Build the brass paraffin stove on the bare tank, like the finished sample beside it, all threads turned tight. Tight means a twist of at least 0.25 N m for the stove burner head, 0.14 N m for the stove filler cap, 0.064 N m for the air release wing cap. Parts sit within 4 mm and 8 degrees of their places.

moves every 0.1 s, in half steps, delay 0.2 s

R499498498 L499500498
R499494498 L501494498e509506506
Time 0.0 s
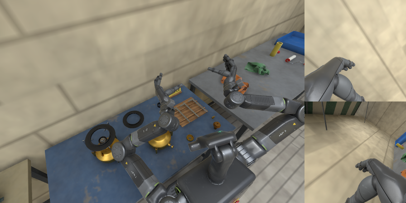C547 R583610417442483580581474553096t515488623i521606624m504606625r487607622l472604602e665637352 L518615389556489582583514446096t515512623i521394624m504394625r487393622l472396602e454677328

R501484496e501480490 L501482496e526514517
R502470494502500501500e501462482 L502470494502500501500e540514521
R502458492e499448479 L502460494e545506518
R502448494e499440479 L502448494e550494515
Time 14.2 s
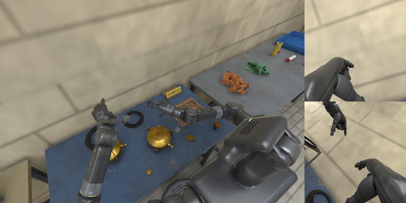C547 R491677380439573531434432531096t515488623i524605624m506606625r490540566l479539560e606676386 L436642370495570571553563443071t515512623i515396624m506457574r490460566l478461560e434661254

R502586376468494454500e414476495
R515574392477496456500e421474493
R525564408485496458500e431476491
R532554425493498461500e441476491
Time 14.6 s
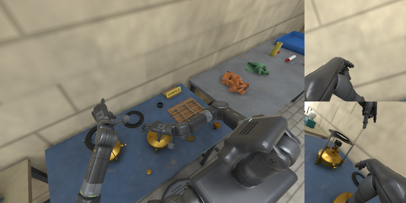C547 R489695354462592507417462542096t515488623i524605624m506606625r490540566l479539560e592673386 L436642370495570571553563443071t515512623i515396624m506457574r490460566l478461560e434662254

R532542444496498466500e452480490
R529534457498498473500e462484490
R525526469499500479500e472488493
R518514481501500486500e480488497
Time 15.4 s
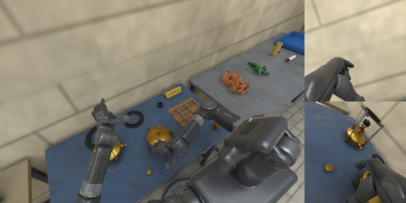C547 R500712333500600500409500542096t515488623i524605624m506606625r490540566l479539560e575667382 L436642370495570572553563443071t515512623i515396624m506457574r490460566l478461560e434662253

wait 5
R504498501 L504498501
L506498499
R503498500
hold
hold
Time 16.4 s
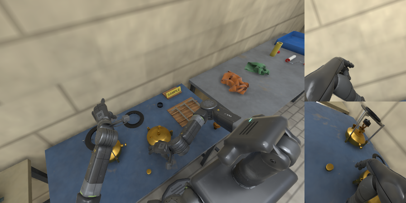C547 R500712333500600500409500542096t515488623i524605624m506606625r490540566l479539560e576667382 L436642370495570572553563443071t515512623i515396624m506457574r490460566l478461560e434662254

B499504501
B497514505
B494528510
B491537513
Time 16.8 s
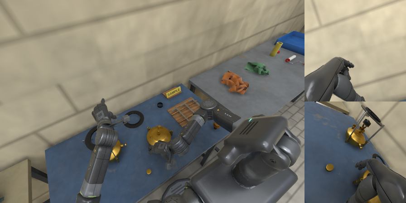C547 R499711333500600500409500542096t515488623i524605624m506606625r490540566l479539560e575667382 L436642369494570571553563443071t515512623i515396624m506457574r490460566l478461560e434662253

B491538514
L498500496500500500500 B493531511
B496517506
hold
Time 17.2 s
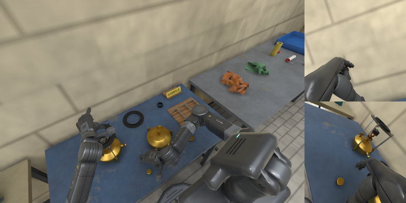C547 R486712319500600500408500538096t515488623i524605624m506606625r490540566l479539560e562667373 L420642353492570571555563445071t515512623i515396624m506457574r490460566l478461560e425662239

hold
hold
hold
hold
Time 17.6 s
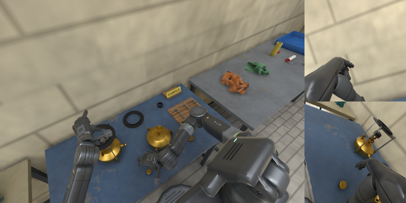C547 R485711318500600500407500538096t515488623i524605624m506606625r490540566l479539560e558667370 L420642352491570571555563445071t515512623i515396624m506457574r490460566l478461560e422662235

hold
hold
R502510501t500501500i500497501m500499500
R500518500t500506501i500490501m500493500
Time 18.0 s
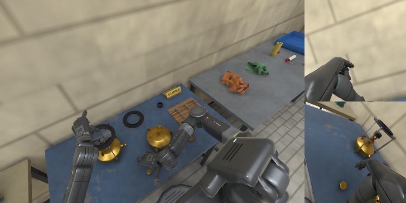C547 R484712317500600500407500538096t515488623i524605624m506606625r490540566l479539560e557667370 L419642351491570571555563445071t515512623i515396624m506457574r490460566l478461560e422662235

R500516500t500512501i500486501m500488500
Rt500514501i500488500m500488500
Rt500512500i500490500m500488500
R503498500t500512500i500489500m500488500
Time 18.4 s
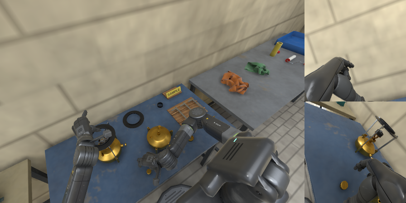C547 R484714317500600500407500538084t515497624i524593626m506597625r490540566l479539560e558668369 L419642351491570571555563445071t515512623i515396624m506457574r490460566l478461560e422662235

Rt500513500i500489500m500488500
Rt500506500i500496500m500489500
Rt500504500i500496500m500495500
Rt500503500m500496500
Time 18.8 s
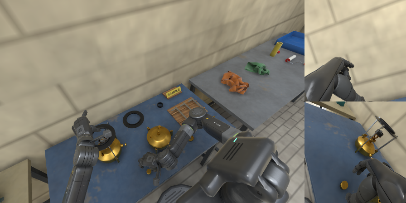C547 R484714317500600500407500538053t515513624i524580626m506581625r490540566l479539560e558669369 L419642351491570571555563445071t515512623i515396624m506457574r490460566l478461560e422662235

hold
Rt500503500i500498500m500497500r500500499l500500499
Rt500501500i500499500m500499500
Rt500501500
Rm500501500
Rr500500501
hold
R502504501
R499524502
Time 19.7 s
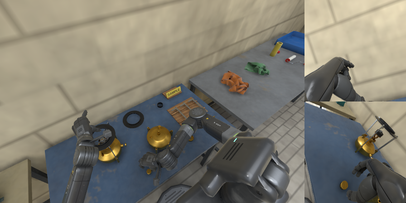C547 R484714317500600500407500538046t515516624i524577626m506577625r490540566l478539559e558668369 L419642351491570571555563445071t515512623i515396624m506457574r490460566l478461560e422662235

R497548500
R497560500
R498558499
R500548500e505518494
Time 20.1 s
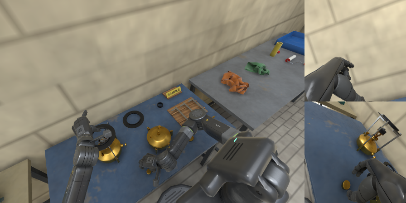C547 R483722317500600500407500538046t515516624i524577626m506577625r490540566l478539559e559673368 L419642351491570571555563445071t515512623i515396624m506457574r490460566l478461560e422662235

R502536501
R502524501
R502516501
R502508501
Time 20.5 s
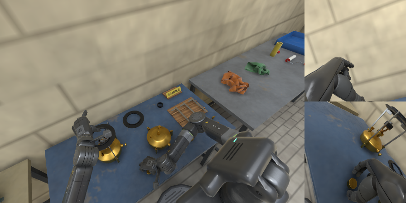C547 R483730317500600500407500538046t515516624i524577626m506577625r490540566l478539559e560676367 L419642351491570571555563445071t515512623i515396624m506457574r490460566l478461560e422662235

hold
Rt500503500i500497500m500497500
Rt500509500i500491500m500492500
Rt500512500i500487500m500488500
Rt500512500m500489500
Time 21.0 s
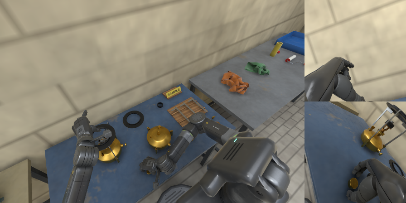C547 R483731317500600500407500538045t515516624i524576626m506576625r490540566l478539559e560677367 L419642351491570571555563445071t515512623i515396624m506457574r490460566l478461560e422662235

Rt500511500m500495500
Rt500506500m500497500
Rt500503499i500499499
Rt501507498i499496499m500496499r500500499
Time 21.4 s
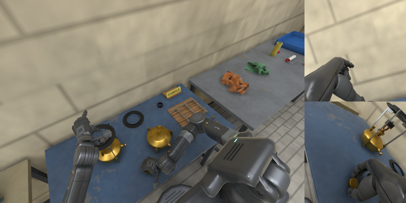C547 R483731317500600500407500538026t515524625i524564626m506565626r490540566l478539559e560676367 L419642351491570571555563445071t515512623i515396624m506457574r490460566l478461560e422662235

Rt501512497i499494499m500494498r500500497l501501498
Rt501515496m500494497
Ri500495499r500500497l501501497
Rt501515497m500494498r500500497
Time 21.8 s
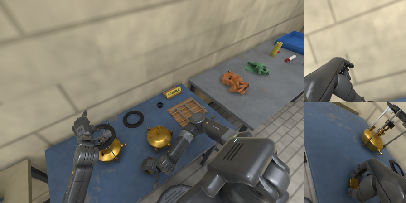C547 R483731317500600500407500538024t515523625i523562625m506563625r490540565l479539558e560677367 L419642351491570571555563445071t515512623i515396624m506457574r490460566l478461560e422662235

Ri499495498r500500497l500500498
Rr500500497l500500498
hold
Rt501511498i499496499m500495498l500500499
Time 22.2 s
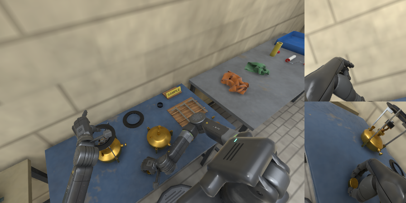C547 R483731317500600500407500538023t515525624i524561625m506563625r490540561l479540555e560677367 L419642351491570571555563445071t515512623i515396624m506457574r490460566l478461560e422662235

Rt500504500i500499500m500498500r500500501
Rt500499500i500501500m500501500l500500501
Rt500499500i500501500
Rt500498500i500502500m500502500
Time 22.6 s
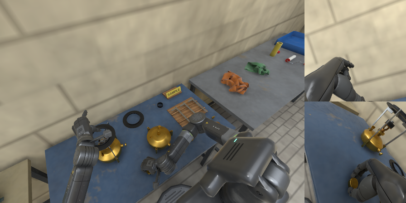C547 R483731317500600500407500538024t515524625i524562625m506563625r490540560l478540554e560677367 L419642351491570571555563445071t515512623i515396624m506457574r490460566l478461560e422662235

Rt500497500i500502500m500503500
Rt500494500i500508500m500508500r500500501l500500501
Rt500488500i500516500m500515500r500500502l500500502
Rt500486500i500517500m500515500
Rt500487500i500514499m500512499r500500502l500500502
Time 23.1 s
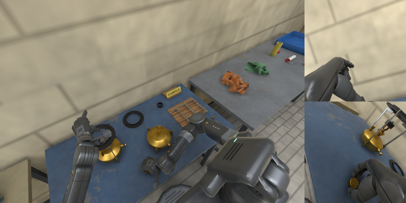C547 R483731317500600500407500538035t515521624i523570625m506572625r490540562l478540556e560677367 L419642351491570571555563445071t515512623i515396624m506457574r490460566l478461560e422662235

Rt500491500i500509500m500507500r500500502
Ri500504500r500500502l500500502
Rt500502501i500496501m500498501r500500502l501499502
Rt500504501m500496501
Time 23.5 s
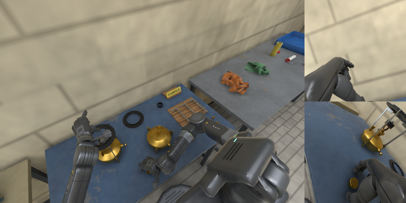C547 R483731317500600500407500538057t515512624i524584625m506583625r490540564l478540558e560677367 L419642351491570571555563445071t515512623i515396624m506457574r490460566l478461560e422662235

Rt500505500i500495500
Ri500496500m500495500
Rt500505500i500498500m500498500
Rt500510499i500496500m500495499r500500497l500500498
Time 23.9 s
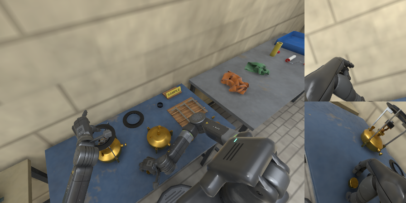C547 R483731317500600500407500538051t515513624i524578625m506580625r490540566l479539559e560677367 L419642351491570571555563445071t515512623i515396624m506457574r490460566l478461560e422662235

Rt501515498i500494499m500494499l501500497
Rm500494499r500500497
R503504500m500495500r500500497l501501497
Rt500501500i500498500m500499500r500500497
Rt499496501i500499500m500501500r500500497l500500498
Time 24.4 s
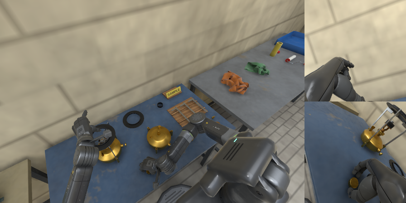C547 R483731317500600500407500538035t516525623i524575625m506574624r490540563l479539557e560677367 L419642351491570571555563445071t515512623i515396624m506457574r490460566l478461560e422662235

Rt499489502i500503501m500505501r500501504l500499504
Rt499488502i500504501
R503502500t499487502l500501503
Rt499489501i500503500r500500502l500500501
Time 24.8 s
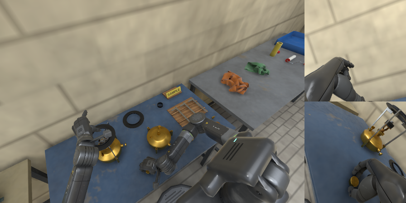C547 R483731317499600500407499538036t516524623i524575625m506575625r491540563l479539557e560677367 L419642351491570571555563445071t515512623i515396624m506457574r490460566l478461560e422662235

R504502501t499491500i500502500l500500501
R506502500t499492500i500499500
R506494500
R503486500500498500500
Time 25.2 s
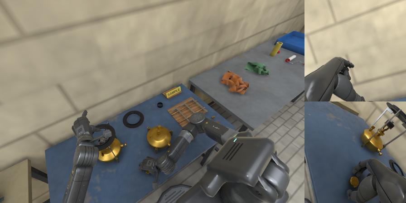C547 R483731317500600500407500538049t515514625i524579626m506577625r491540566l479539559e560677367 L419642351491570571555563445071t515512623i515396624m506457574r490460566l478461560e422662235

R502472501500492500500t500503500
R502466501500484500500t501505500
R504464501500470500500
R506468500500458500500t500503500e516452530
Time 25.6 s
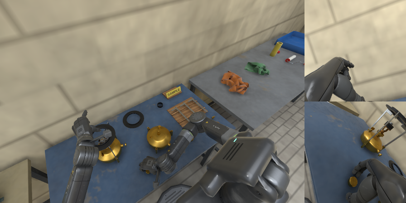C547 R483727317500600500406500534050t514512625i524577626m506577625r491540566l479539560e560674368 L419642351491570571555563445071t515512623i515396624m506457574r490460566l478461560e422662235

R507472501500450500500
R507476501500448500500t500501500
R506484500497458500500
R503488500497470500500
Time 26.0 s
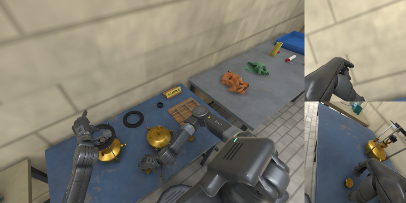C547 R484722317500600501400500509047t515516625i524577626m506577625r491540566l479539560e563666373 L419642351491570571555563445071t515512623i515396624m506457574r490460566l478461560e422661235

hold
R502496501500496500500
hold
hold
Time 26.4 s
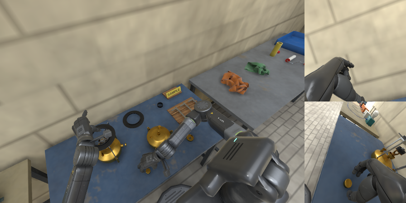C547 R484719317500600500401500486046t515516625i524577626m506577625r491540566l479539560e565661376 L419642351491570571555563445071t515512623i515396624m506457574r490460566l478461560e422662235

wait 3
R498510499
R496520499
R492534501
R492542501
R494542500
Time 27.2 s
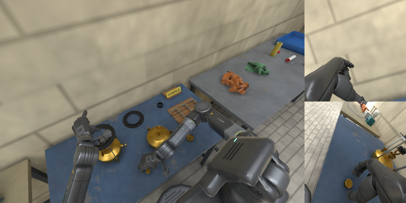C547 R484721317500600500401500486046t515516625i524577626m506577625r491540566l479539560e565662375 L419642351491570571555563445071t515512623i515396624m506457574r490460566l478461560e422662235

R497536500502498501500
R500526500e497510495
R501516498
hold
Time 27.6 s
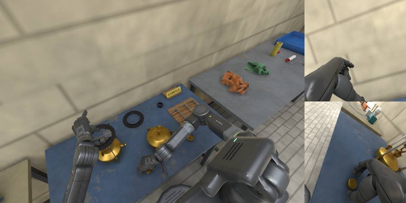C547 R482730318500600500401500486046t515516625i524577626m506577625r491540566l479539560e564667373 L419642351491570571555563445071t515512623i515396624m506457574r490460566l478461560e422662235

R503506500
Rt500503500i500497500m500497500
Rt500509500i500491500m500492500
Rt500513500i500487500m500488500
Rm500489500
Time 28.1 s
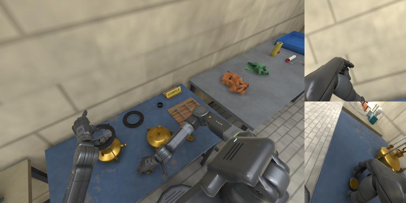C547 R482731317500600500401500485047t515515625i524577626m506577625r491540566l479539560e564667373 L419642351491570571555563445071t515512623i515396624m506457574r490460566l478461560e422662235

Rt501512500m500495500
Rt501507499m500497500
Rt501503499i500499500
Rt501507498i500497499m500496498l500500499
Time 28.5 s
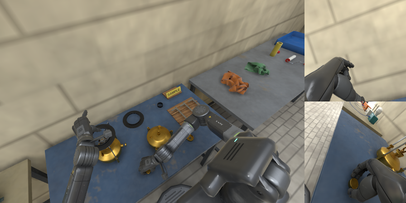C547 R482731317500600500401500485027t514522625i524564626m506565626r491540566l479539560e564667373 L419642351491570571555563445071t515512623i515396624m506457574r490460566l478461560e422662235

Rt501512497i499494498m500494497r500500497l500500498
Rt501516496i499494498m500493497l501500497
hold
Rm500495499r499500497l501501497
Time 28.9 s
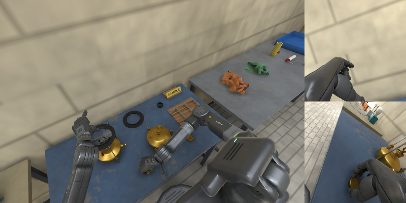C547 R482731317500600500401500485024t514523624i523561625m506563625r491540564l479539558e564667373 L419642351491570571555563445071t515512623i515396624m506457574r490460566l478461560e422662235

Rt501514497
Rm500494498r500500497l500500498
Rr500501497l500500498
R502504501
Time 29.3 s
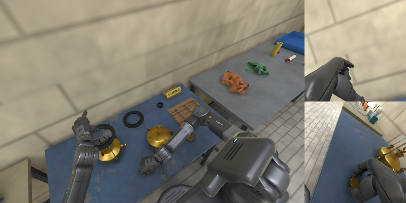C547 R482731317500600500401500485023t514525624i523562625m506563625r490540561l479540555e564667373 L419642351491570571555563445071t515512623i515396624m506457574r490460566l478461560e422662235

R502496501r500501497l500501498
R503486503
R502462507501500498500
R504438514505498497500r499501499l500501499 L503500500499500502500t500497501i500503501
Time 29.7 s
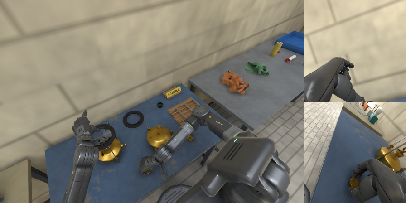C547 R482731317500600500401500485023t515525624i523562625m507564625r490541558l479540553e564667373 L419642351491570571555563445071t515512623i515396624m506457574r490460566l478461560e422662235

R503418530512494492500 L513506498493504505500t500492501i500508501
R507410546518490486500e485398517 L524516497485512511500t500489501i500512501
R511406560521486479500m499493497r500501499l500501499e488386514 L542532497474522520500t500488501i500510500
R513408567524482476500 L556546496465530528500t500488500
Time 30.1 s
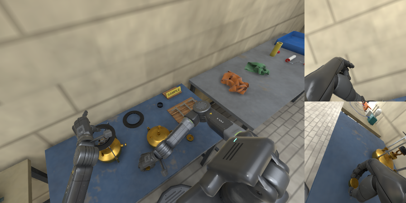C547 R482720321503600505401504484023t515525624i523562625m507564625r490542557l478541552e563658375 L419643351491571570554562443066t515509624i515400626m506457574r490460566l478461560e422661235

R517408571522480474500 L568554496461538532500t500488500i500506499
R522414575521478470500 L572556494461544535500t500489500i500510500
R528432580519472466500 L573560492464548535500t500489500i500511500
R532454584515466462500 L572560494468550533500t500490500i500511500
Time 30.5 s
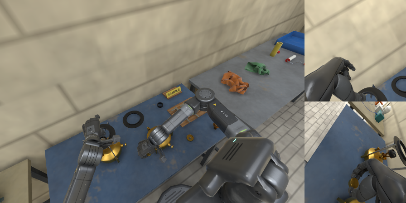C547 R485701335517596522406522474023t515525624i523562625m506564625r490543556l478542551e562637378 L429652350489583554530555422045t515494625i515411626m506457574r490460566l478461560e421658235

R536472590509460460500t500511498m500494498 L572560494474554533500t500491500i500512500
R538484590504456459500t500512498 L572560491478556531500t500491500i500511500
R541488584497452460500t500511498 L570560490482558530500t500492500i500506500
R540484575489450464500t500512498 L572560488486562528500t500497499i500506499
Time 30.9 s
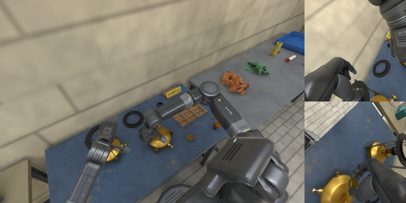C547 R492690353533586537423548458023t515525624i523562625m506564625r490543556l478542551e564628377 L444665348484591539487537408025t515482625i515426626m506457574r490460566l478461560e421657239

R537478567480448469500t500513497i499494498m500493497 L572562488490564526500t501484496i502518495m500500497r500499498l501499498
R532474560471448475500t500512498i500495499e496502499 L570564487496564526500t500499499i500503499m500499500r500499500l501500500
R526468552466450484500t500513497 L569562488501564523500t501490498i501508498m500500499r500500499l500500499
R521468545463450491500i499495499 L569562486506566521500t499506502i498490502m500500502r500500501l500500501
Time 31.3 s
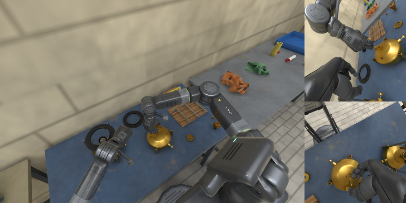C547 R501685371540580544461559429023t514525625i523562625m506564625r490543556l478542551e564629377 L460680345482591537438519424005t516469623i517442623m506457573r490460565l479461559e421660242

R515484537459452498500 L567564487510566516500
R511504530457454507500 L567564487514566515500l500500501
R506540527458456514500 L564564484519564511500
R503574524459458520500 L564562484525564508500
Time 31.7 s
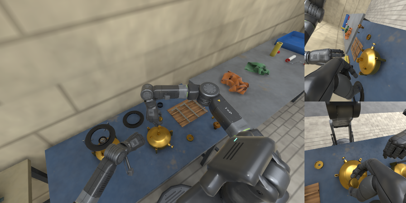C547 R504681380530590533493536407022t514525625i524561625m506564625r490543556l478542551e563632378 L474693343489587549408511461011t515472624i515434625m506456574r490460566l479461559e423666244

R500596518460462524500 L560562486527562505500
R495598514465468525500e489566491 L557556489527556502500
R496580510476476521500e485548492 L545544491523542501500
R496552505484484515500e489530491 L529528494516528500500
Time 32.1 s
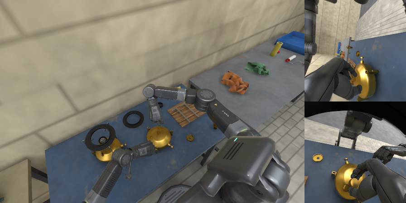C547 R503697383510599510517508402022t514525625i524561625m506564625r490543556l478542551e561646377 L488706341510577563401508506014t515473624i515433625m506456575r490459566l479461560e427675245

R499526502492490509500 L515514495510514501500
hold
hold
hold
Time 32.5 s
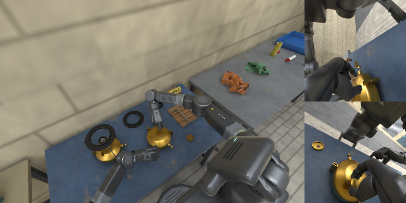C547 R502707384500600500527500404022t514525625i524561625m506564625r490543556l478542551e560650376 L494711340521570568403506524014t515473624i515433625m506456575r490459566l479461560e429678246

hold
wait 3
R504500501
R507504504
R507508504
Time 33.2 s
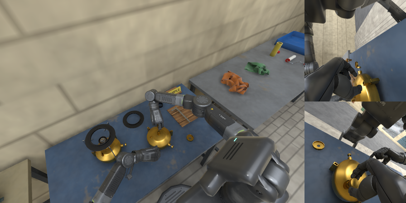C547 R502707384500600500527500404022t514525625i524561625m506564625r490543556l478542551e560650376 L494711340521570568403506524014t515473624i515433625m506456575r490459566l479461560e429678246

R506508502
R503506500
R503506500
R501506498
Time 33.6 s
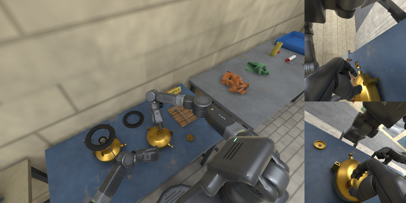C547 R503709385500600500527500404022t514525625i524561625m506564625r490543556l478542551e560651376 L494711340521570568403506524014t515473624i515433625m506456575r490459566l479461560e429678246

R501504498500504500500
R501502498500520500500
R501500498500540500500t502510498m500493498
R501500498500560500500t501508498i500496499m500494498
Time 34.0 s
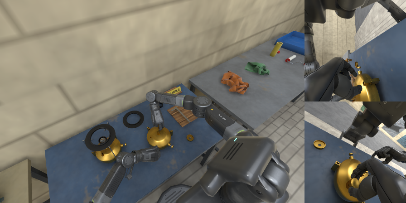C547 R503710385500600500522500402022t514526625i524561625m506564625r490543556l478542551e561652376 L494711340521570568403506524014t515473624i515433625m506456575r490459566l479461560e429678246

R501500498500574503500t502509498e577504528
R501500498500580503500t501510498m500493498
R501500498500582500500t502512497i499495498
R501502498500582500500m500492497
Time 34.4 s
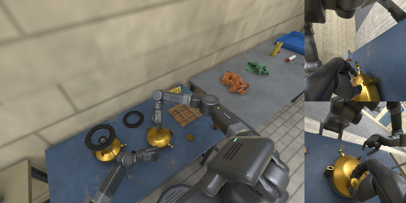C547 R503710384500600500480500402023t514525624i524561625m506564625r490543556l478542551e571653380 L494711340521570568403506524014t515473624i515433625m506456575r490459566l479461560e429678246

R503500500500582500500
R503500500502582501500e576490508
R502500501502582501500
R502500501502582501500
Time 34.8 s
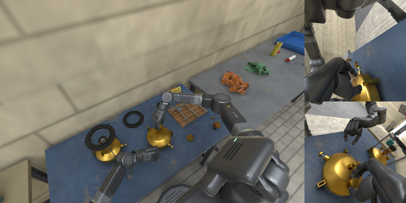C547 R503710384500600500430500429022t514526624i524561625m507564625r490543556l478542551e589654383 L494711340521570568403506524014t515473624i515433625m506456575r490459566l479461560e429678246

R500500500500582500500
R500500500500578500500
R500500500500576500500
R501500498502576501500
